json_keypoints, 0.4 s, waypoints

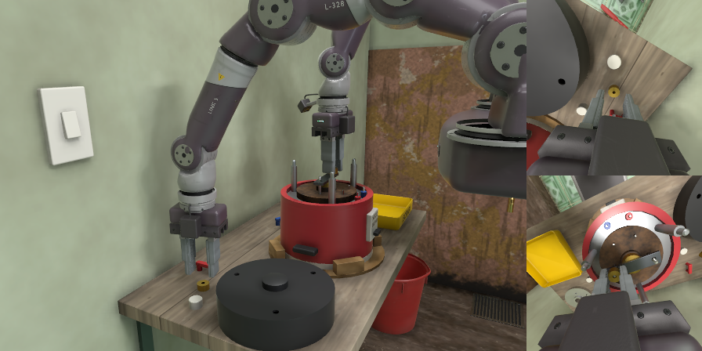R 381 -28 189, -1 0 -100, 17 99 0, 21. L 522 273 45, 1 0 -100, 96 28 1, 36. Base. Camera 59 804 402, 50 -83 -25, -86 -51 -3
{"right": {"points": [381.6, -27.4, 308.5, 377.4, -48.2, 188.6, 384.5, -7.4, 188.4]}, "left": {"points": [520.7, 272.5, 165.4, 549.1, 280.3, 45.7, 495.0, 264.8, 45.1]}, "base": [0.0, 0.0, 0.000]}

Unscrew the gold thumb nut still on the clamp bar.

{"right": {"points": [382.4, -27.5, 308.6, 376.9, -53.8, 188.8, 385.9, -2.2, 188.5]}, "left": {"points": [520.9, 272.3, 165.3, 549.3, 280.2, 45.6, 495.2, 264.6, 45.0]}, "base": [-0.1, 0.1, 0.000]}
